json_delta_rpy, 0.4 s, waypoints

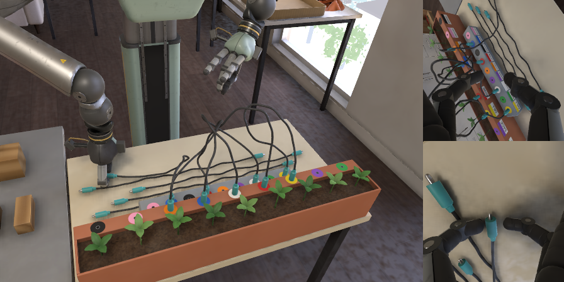R 452 -267 0, 0 -2 -100, -96 29 0, 24, tips 0 -22 129, 23 100 132, 0 20 130, -23 102 129. L 460 63 249, 34 -53 -78, -57 54 -62, 28, tips 0 24 145, 23 -102 129, 0 -21 146, -23 -102 129. Base. Camera 1162 -278 711, -70 32 -64, 36 93 7

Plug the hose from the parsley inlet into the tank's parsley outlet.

{"right": {"position": {"x": 0.2, "y": -0.1, "z": -0.4}, "grip": 0.14, "thumb": {"thumb_x": 0.0, "thumb_y": 4.8, "thumb_z": 0.4}, "index": {"index_x": 0.0, "index_y": 3.9, "index_z": -3.1}, "middle": {"middle_x": 0.0, "middle_y": -4.9, "middle_z": 0.1}, "ring": {"ring_x": 0.0, "ring_y": 0.5, "ring_z": -0.5}}, "left": {"position": {"x": -0.2, "y": 0.0, "z": 0.2}, "thumb": {"thumb_x": 0.0, "thumb_y": -0.1, "thumb_z": 0.1}, "index": {"index_x": 0.0, "index_y": -0.1, "index_z": -0.1}, "middle": {"middle_x": 0.0, "middle_y": -0.4, "middle_z": 0.1}, "ring": {"ring_x": 0.0, "ring_y": -0.7, "ring_z": -0.1}}, "base": {"forward": 0.1, "left": -0.1, "turn_left": 0.0}}
